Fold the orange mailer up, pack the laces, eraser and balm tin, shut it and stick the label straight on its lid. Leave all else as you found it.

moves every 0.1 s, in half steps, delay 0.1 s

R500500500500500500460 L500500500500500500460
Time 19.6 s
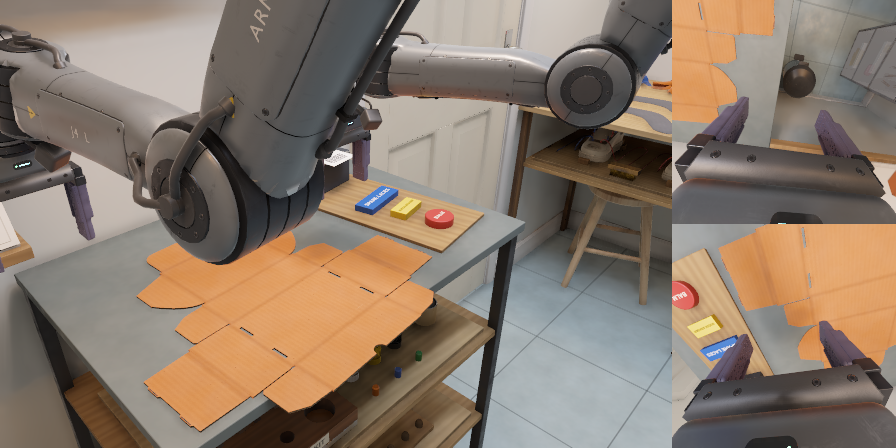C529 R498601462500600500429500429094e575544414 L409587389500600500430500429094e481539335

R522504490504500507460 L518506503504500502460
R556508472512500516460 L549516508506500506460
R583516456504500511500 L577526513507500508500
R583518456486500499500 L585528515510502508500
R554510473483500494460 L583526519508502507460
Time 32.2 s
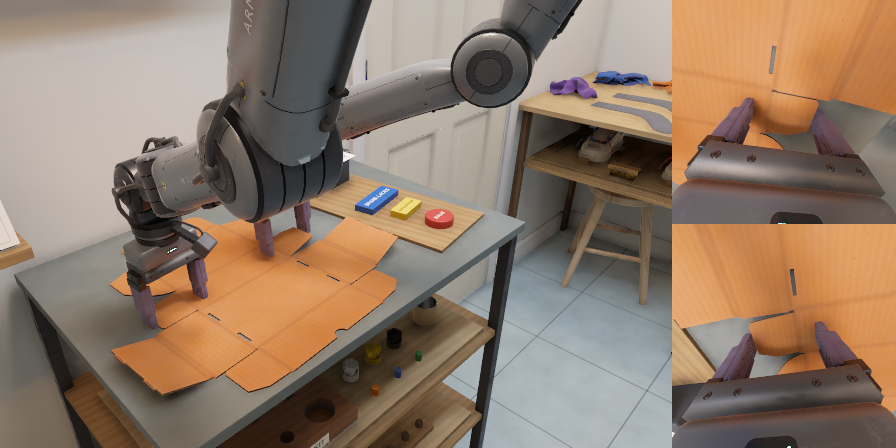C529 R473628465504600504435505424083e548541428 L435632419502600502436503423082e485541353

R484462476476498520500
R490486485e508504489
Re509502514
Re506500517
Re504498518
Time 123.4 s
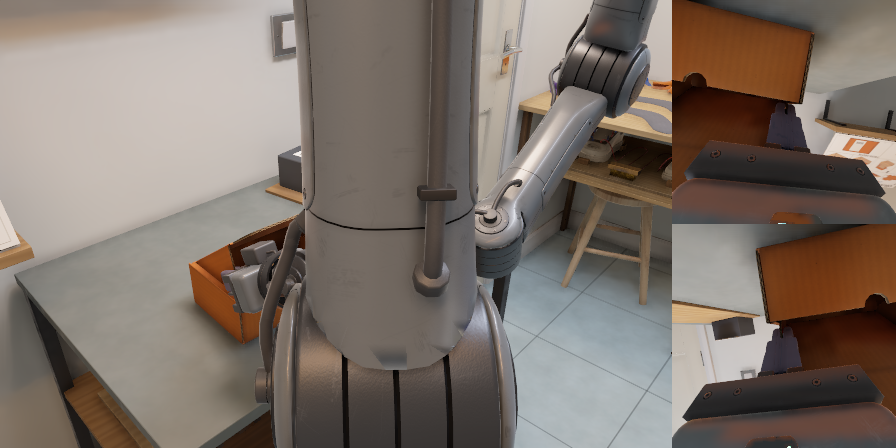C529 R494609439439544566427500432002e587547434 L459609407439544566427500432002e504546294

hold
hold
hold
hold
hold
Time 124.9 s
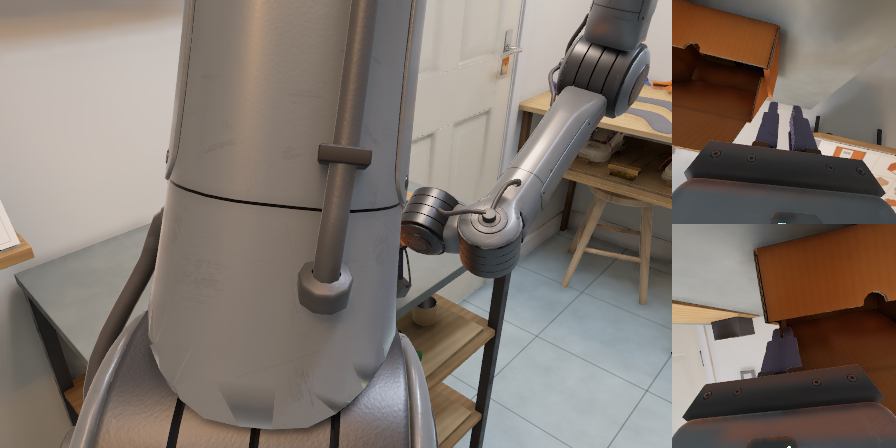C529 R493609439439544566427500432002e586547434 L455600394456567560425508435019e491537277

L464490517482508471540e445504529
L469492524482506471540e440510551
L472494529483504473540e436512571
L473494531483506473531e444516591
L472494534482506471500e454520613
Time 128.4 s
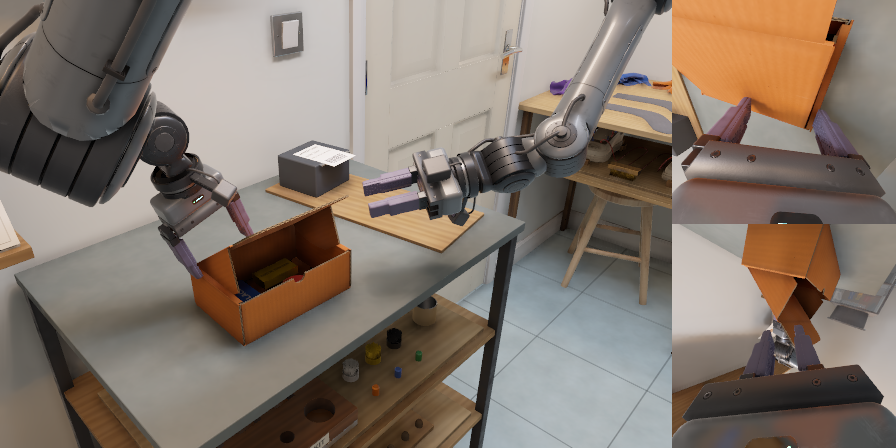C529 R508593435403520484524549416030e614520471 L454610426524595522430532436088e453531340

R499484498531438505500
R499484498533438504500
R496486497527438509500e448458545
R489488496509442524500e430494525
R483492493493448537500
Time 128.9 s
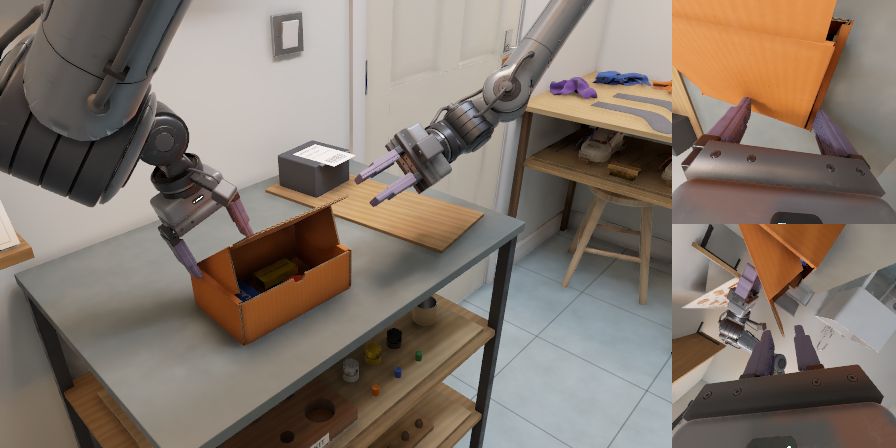C529 R508589434425522438556571457030e605506484 L454610426524595521430532436088e453531340

R481496489483458539500
R484498490480470532500
R495500494488484517500
hold
hold
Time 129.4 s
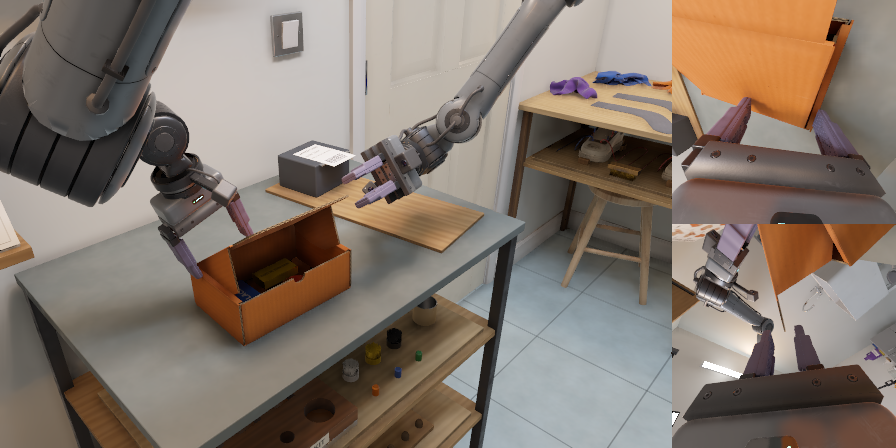C529 R504588432443496418547580464030e588517480 L454610426524595522430532436088e453531340

hold
R491504486498504505500
R483506473498506510470
R476504465496506511500
R474502473495508509500
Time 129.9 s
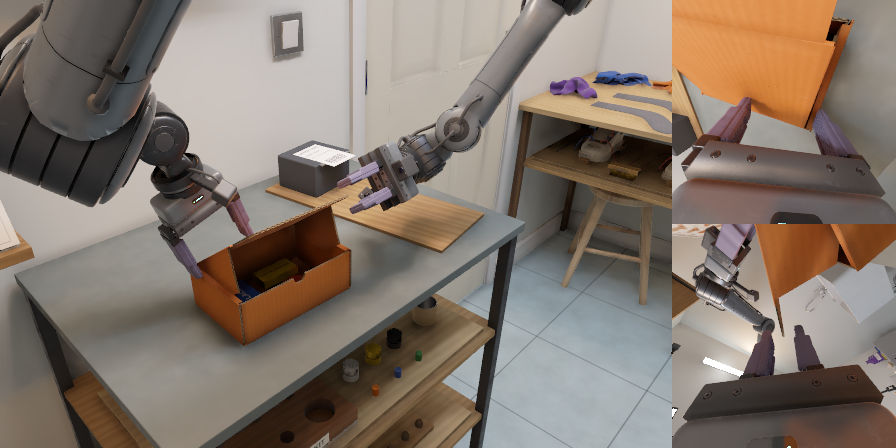C529 R501589428441492419542582461030e587520478 L454610426524595522430532436088e453531340

R484504481500506509500
R498506492508502512500
R505510497523500520500
R506518495535500532500
R507524497544500541500
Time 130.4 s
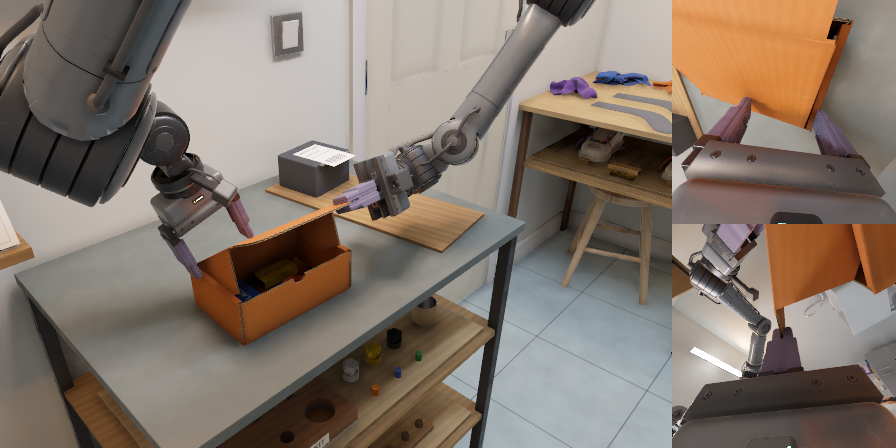C529 R499591424441492420525593473002e584523475 L454610426524595521430532436087e453531340

R505528497551500546500
R503528501555500549500
R499528503555500549500
R496528506555500549500
R493528508555500549500
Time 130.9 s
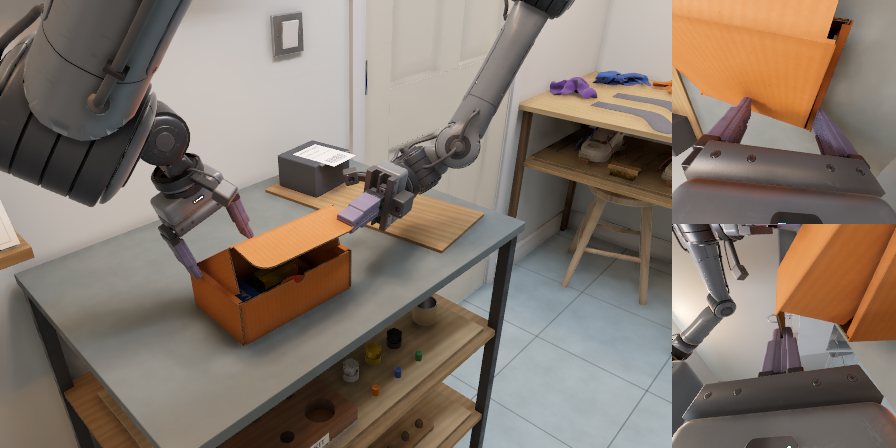C529 R500598424442505419484597517002e579521477 L454610426523595521430532436087e453531340

R492526511552500548500
R490522511550500545500
R490518511543500539500
R492512511533500531510
R499504503511500508509
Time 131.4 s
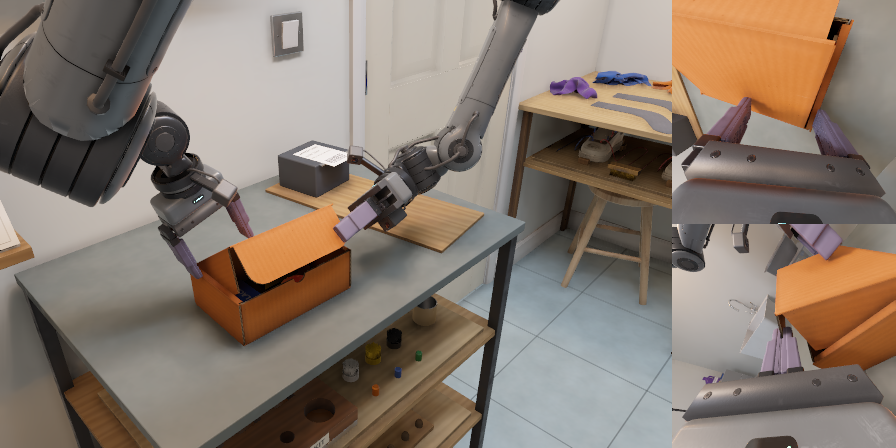C529 R497604427437516424447563557002e573520478 L454610426524595521430532436087e453531340

R505494496487500486513
R511486490465500468500
R514480489455500457517
R518478496461502456500
R521478503471504458504
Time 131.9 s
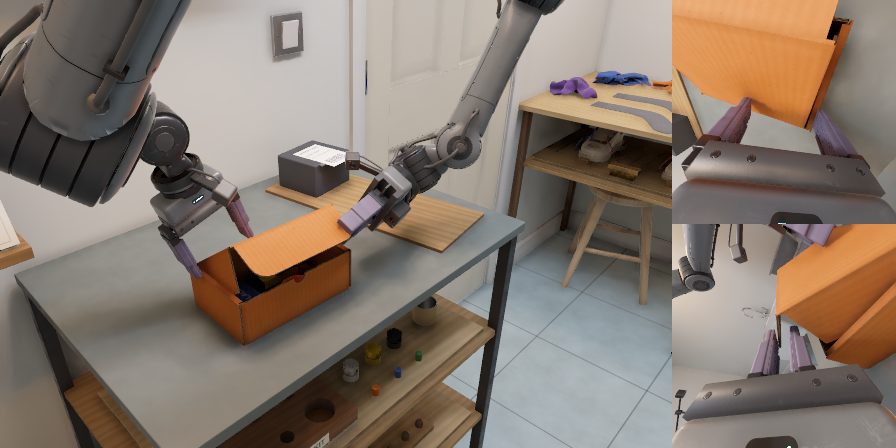C529 R499601425440511421467587537019e575520478 L454610426524595521430532436087e453531340

R528480513482506467500
R530480517490506474500
R518460509497510479500
R497442495505516482500
R466460465520524477500e530454526
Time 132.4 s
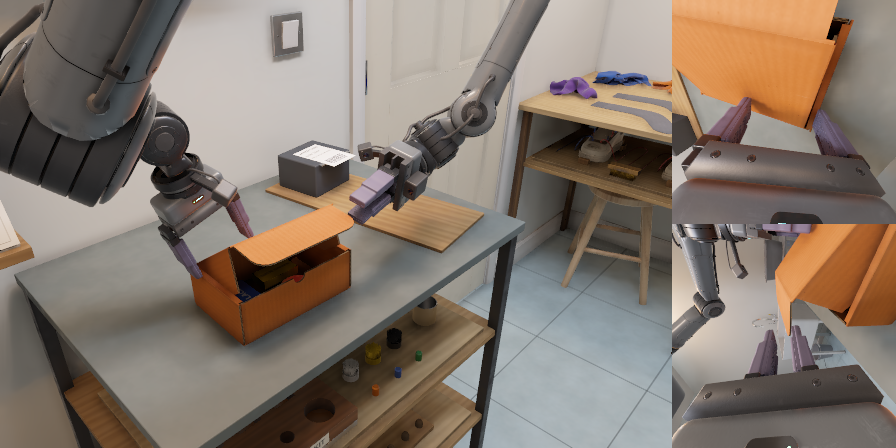C529 R504592428437518425495596528023e584509486 L454610426524595521430532436087e453531340

R438488441534528473500e514486506
R433506430548530479500
R438518436559532489500
R455528453563528501500e469568459
R473538475562524510500e484582443
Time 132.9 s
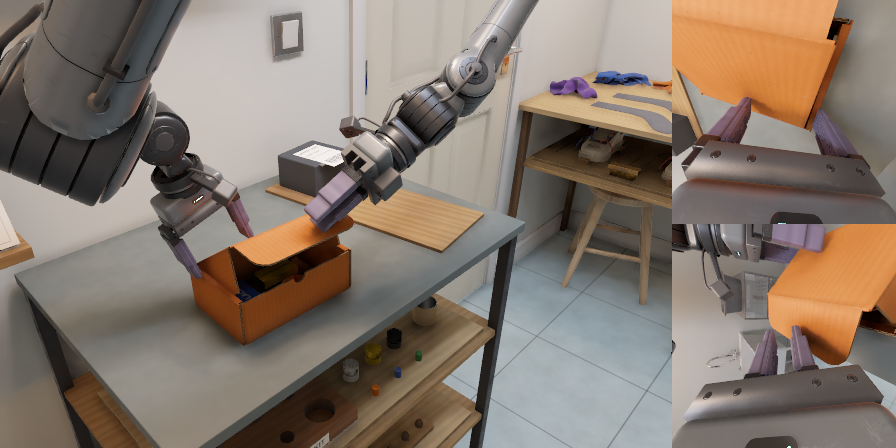C529 R488591412425553460521576562023e582508487 L454610426524595521430532436088e453531340

R486542494560518524500e487584435
R491536504559508540500
R494532512557502548500
R493526517556502551500
R491520518553502550500
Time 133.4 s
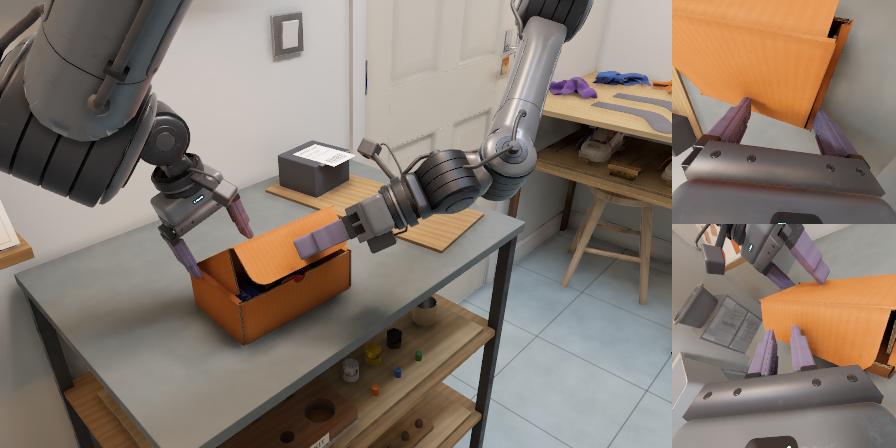C529 R484600411407537495510538592022e579529469 L454610426523595521430531436088e453531340

R488514517548502545500
R489510514540502536500
R491506513532502529500e502532430
R494506510522500518500e510524446 L507518497498502501500
R500510504511500508500e509514467 L507522497495502507500
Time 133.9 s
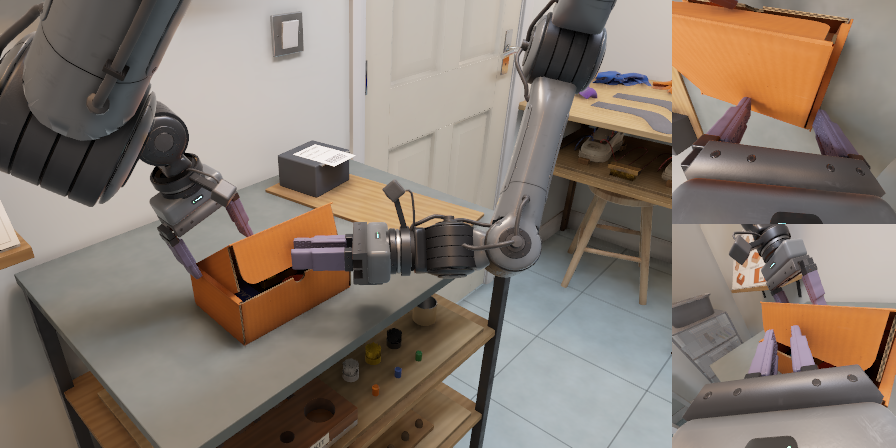C529 R482604414400502504504503600022e577543447 L453610426524595522431532436088e453531340

R503510501e507510477 L508524498490502511500
R504512498e508508480 L510524497486502513500
R505514497e508508480 L510524497486502513500
R506512495e507508483 L509522496488502512500
R513504494 L509522496490500511500
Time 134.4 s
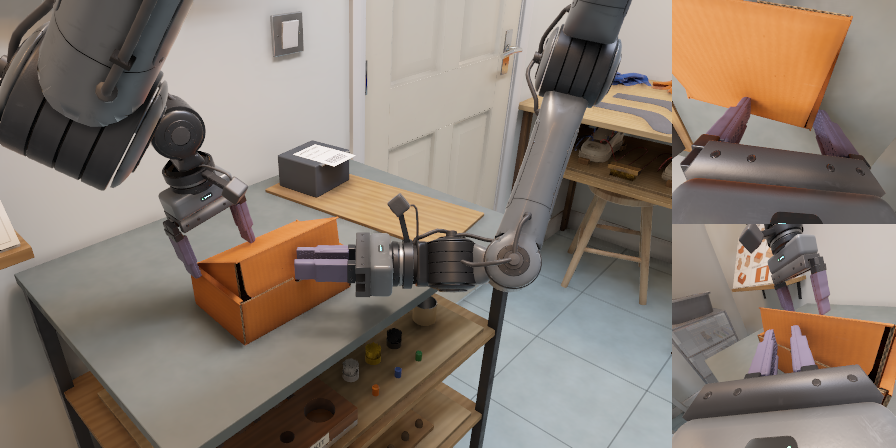C529 R483607413400500504504500600022e580545440 L454612427515598513428520434089e454530345

R524494495 L509522496490500511500
R543488502e535494518 L509520496491500509500
R562482513e556488529 L507518497493500508500
R553482514e546488527 L507516497495500504500
R526492508e519494513
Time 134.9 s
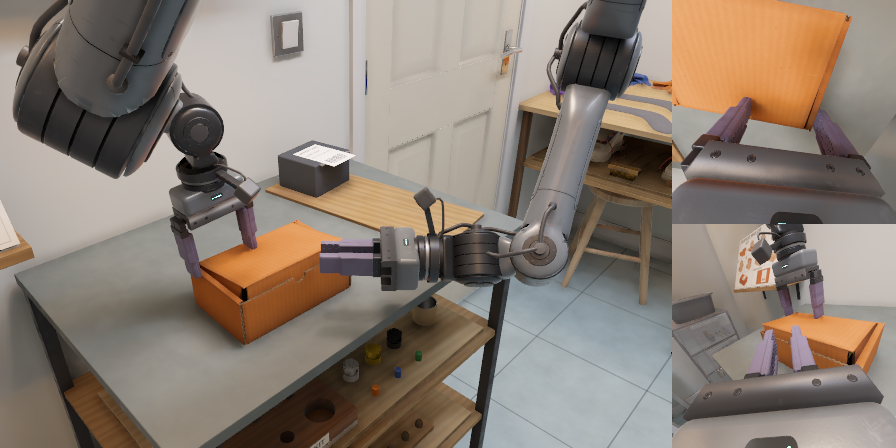C529 R493604414400500504504500600023e588544443 L454613426506600506426509433088e456529349

Re501500502
R501500497
R502500499500500500513
R512496516485508501500 L507516497498500501500
R527490547458518500500e547494502 L507518497494500505500
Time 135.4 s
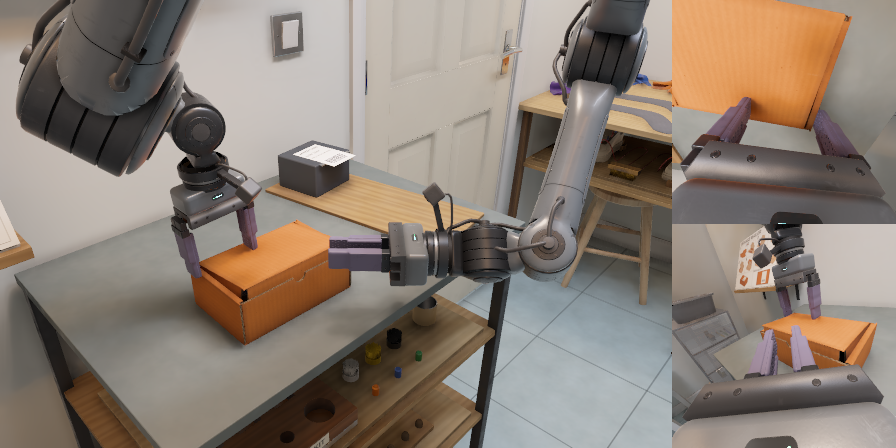C529 R494603415400500505505502600023e591543445 L454613426506600505426508433089e456529349

R538486570442524499500 L507518497493500508500
R543484584438528501500 L507518497493498508500
R537486595436528502500 L507518497494498505500
R535490610436528502500 L506518495494500505500
R528490624442526499500 L506520495494500505500
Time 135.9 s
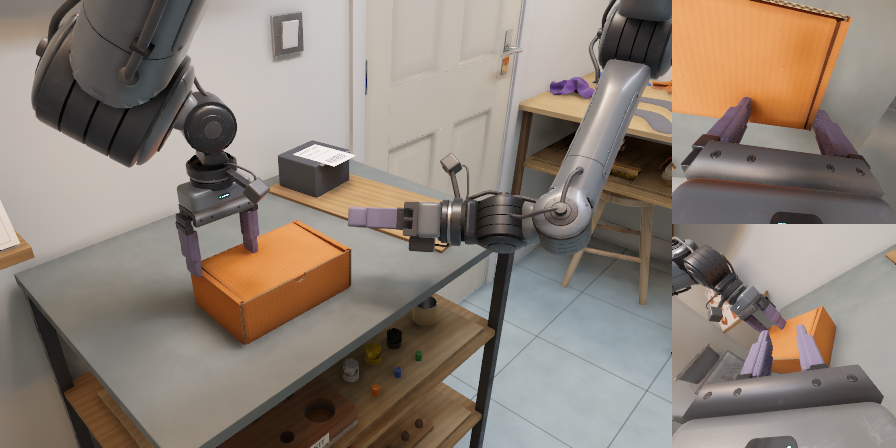C529 R504599437404508527527554580036e605538449 L454614427500600501426500433088e457528353

R523494626446522499500 L506520495
R518496629452520501500 L506502495
R518498629452520501500e520450555 L504474494494500501460
R518496629452522501500e517444554 L497446493502500495460
R514496631453522500500 L480434490512498488460e465486468
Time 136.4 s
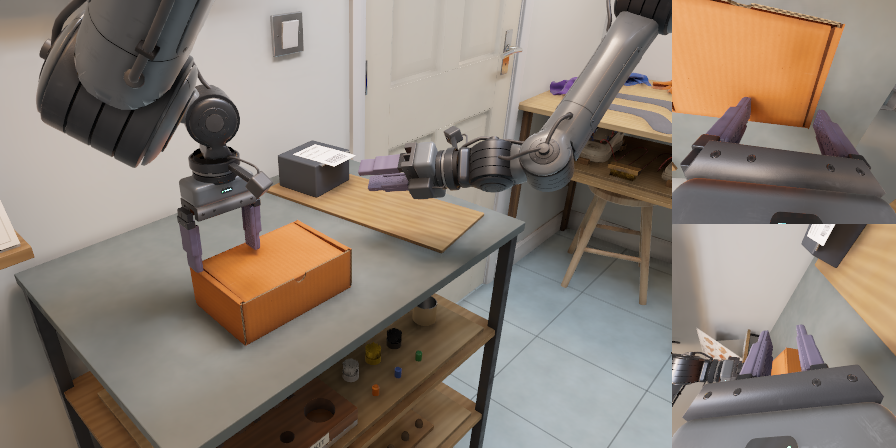C529 R510598477412526539540586532036e615522467 L454608426501600501426501433088e456528352

R512498627453520500500 L480454485509500487500e458482469
R515498628453520498500 L489480492504500494460e476488487
R506506619453520500500 L500496500501500497471
R489520601458518500500
R467536569464514499500
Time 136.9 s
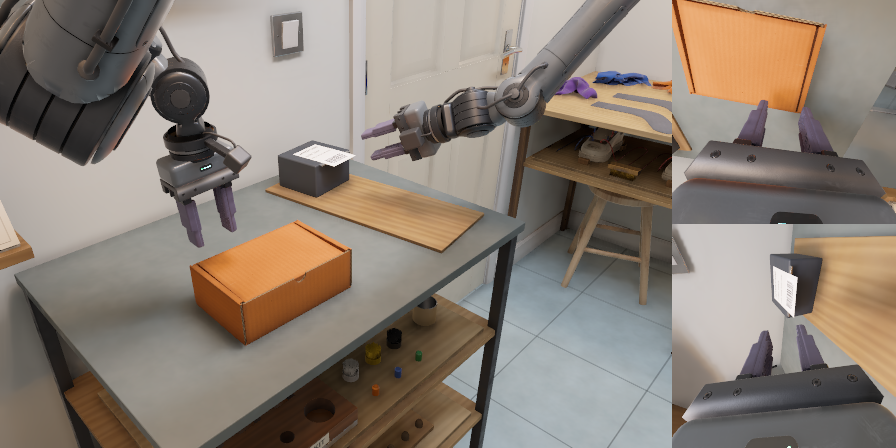C529 R512599508419542540541590489036e617511476 L452601424507600506426509433037e450526348

R454544542473512500500
R463536520482508500500
R485516505
hold
hold
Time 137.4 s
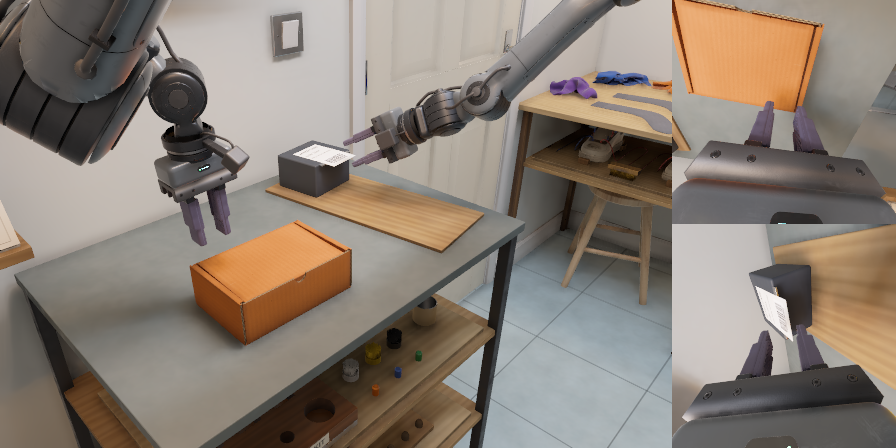C529 R504606517421549538540587470036e608516476 L451601424506600505426508433030e450526348

hold
hold
R486510509
R476518518
R472518520
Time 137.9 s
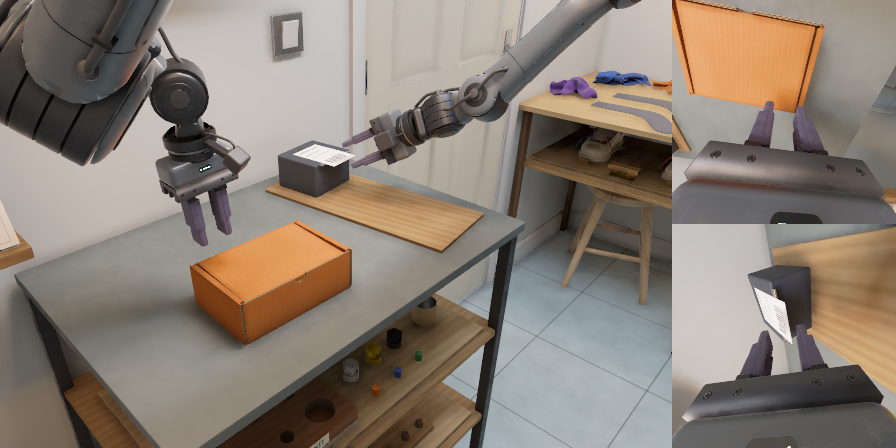C529 R502608518422549538540587470036e607517476 L452601424507600505426509433030e450526348

R477512518500500500490
R486502511
R493492508
R498492505
hold
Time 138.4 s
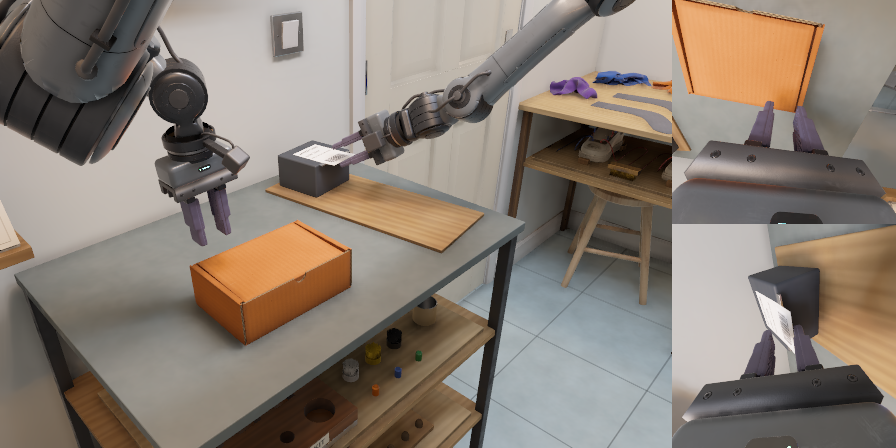C529 R498609521421549538540587470026e601520476 L452601424506600505426508433030e451526348

hold
R499500498500500500474
hold
hold
R502502499
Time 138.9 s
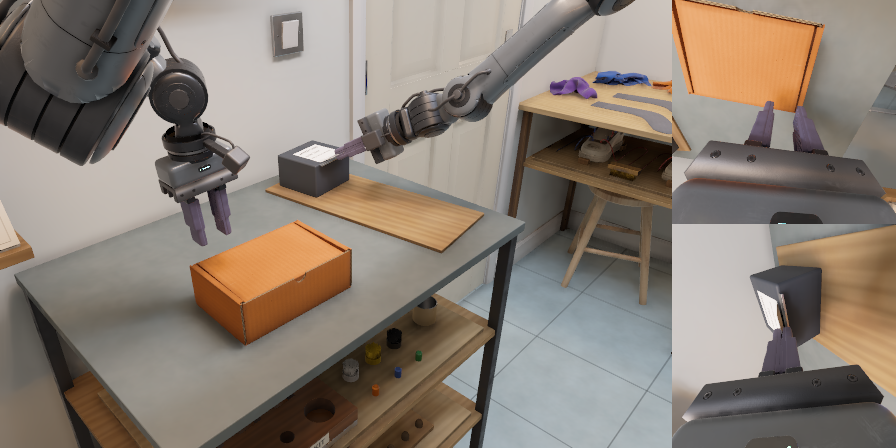C529 R498608521421549538540587470000e601519476 L452601424507600505426508433030e451526348

R502500499
R505488497
R508472494
R515458486
R521448479503502501500
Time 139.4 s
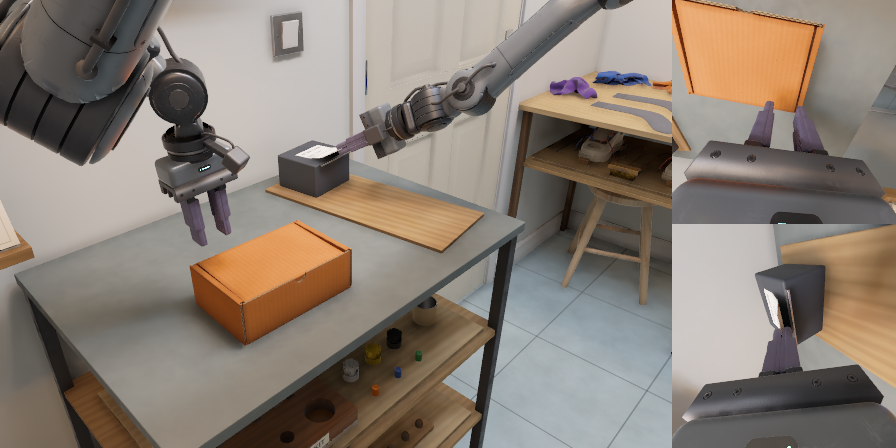C529 R499604520422549538540587470000e604517477 L452601424507600505426509433030e450526348

R531448458504504505500
R537454433505504506500
R524466415506506508500e533490491
R502480408506506508500
R481492405506506508500
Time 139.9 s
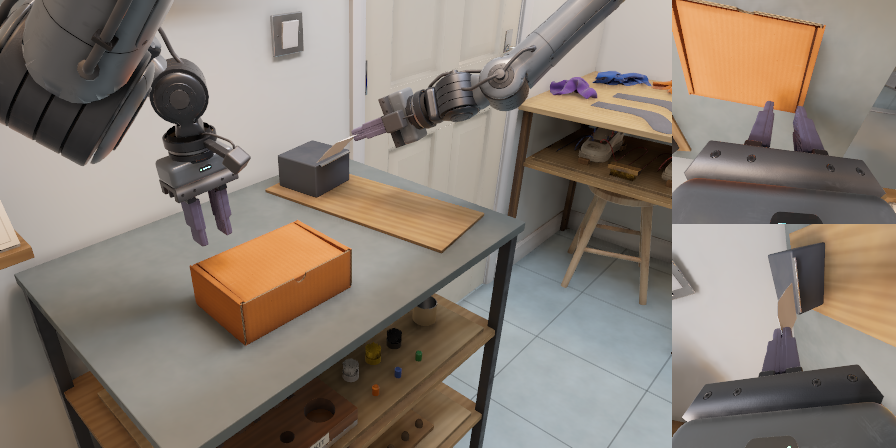C529 R506592501421543544534590472000e617511476 L452601424507600505426509433030e451526348

R469502404505506506500
R463506405505504506500
R462508407505504506500
R462508407504504505500
R464508406504504505500e460560448
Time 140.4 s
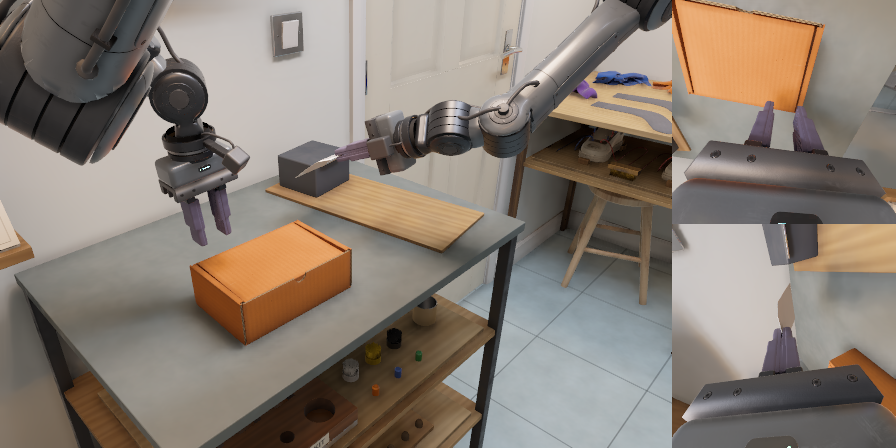C529 R497593477421537549528593475000e612524467 L452601424507600505426508433030e451526348

R463506409505506506500e456558441
R462506407505506506500e455556433
R463506405504504505500
R464506406504504505500
R465506408504504505500
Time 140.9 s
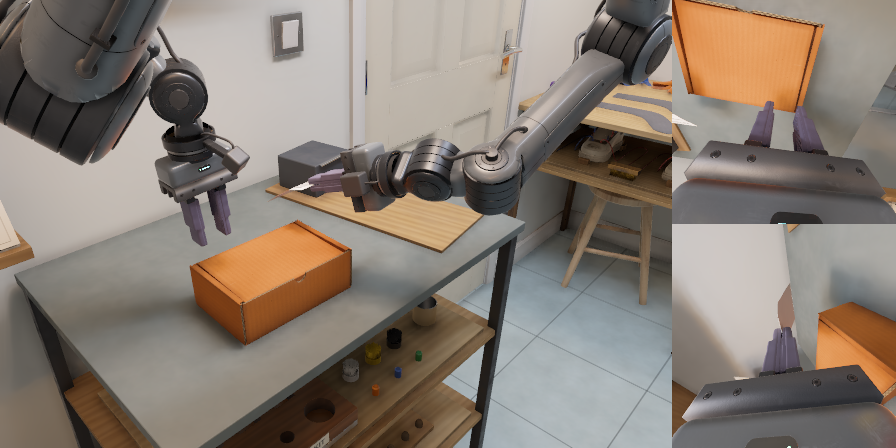C529 R487594451422531554523595478000e600540450 L451601424506600505426508433030e451526348

R463506409505504506500
R468506420504504505500
R473504435504504503500
R484502463
hold
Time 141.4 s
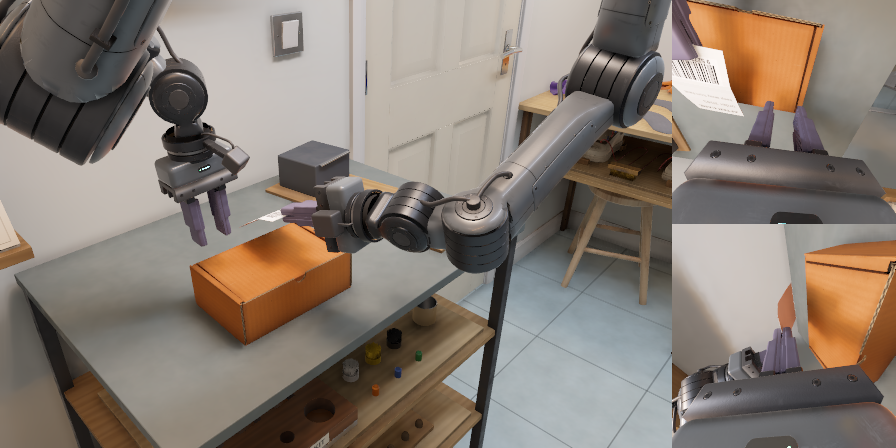C529 R478596429423526558518597481000e587549427 L451601424506600505426508433030e451526348

R501500502
hold
R501502497
R505512493
R510522489
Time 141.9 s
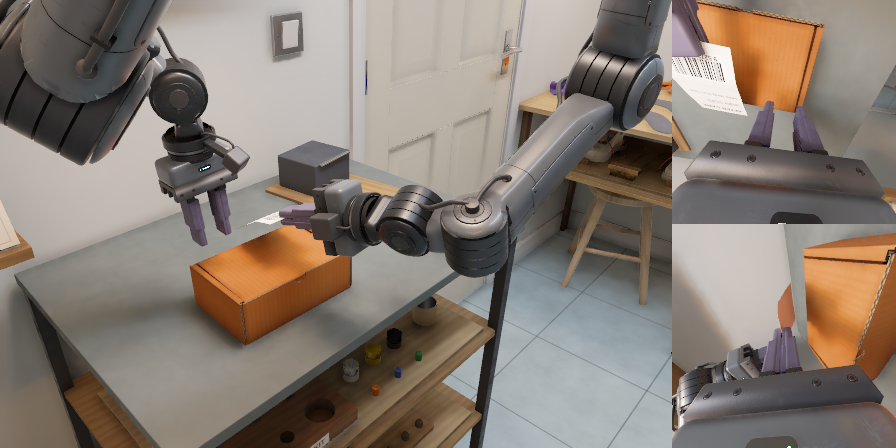C529 R478596429423526558518597481000e587549427 L451601424507600505426508433030e451526348

R512526488
R510524489 L504500505
R509522491 L524502522497500504500e503490525
R507522492 L544506541496500506500e507478552
R508526494 L558508556496498506500e520476568
